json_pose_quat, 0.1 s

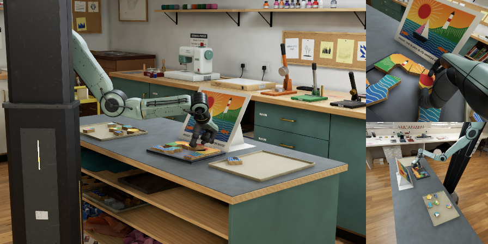R 233 -563 42, 16 26 -95, 84 -55 -1, 25, tips 22 26 129, 22 86 131, 8 54 76, -13 51 68. Base. Camera -2019 -658 599, 98 7 -20, 7 -100 0
{"arm": {"position": [0.233, -0.563, 0.042], "rotation": [0.076, -0.870, -0.469, -0.133], "gripper": 0.025, "thumb": [0.022, 0.026, 0.129], "index": [0.022, 0.086, 0.131], "middle": [0.008, 0.054, 0.076], "ring": [-0.013, 0.051, 0.068]}, "base": [0.000, 0.000, 0.000]}

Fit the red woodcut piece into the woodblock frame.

{"arm": {"position": [0.233, -0.563, 0.041], "gripper": 0.010, "thumb": [0.022, 0.033, 0.127], "index": [0.023, 0.078, 0.128], "middle": [0.008, 0.053, 0.077], "ring": [-0.013, 0.050, 0.068]}}
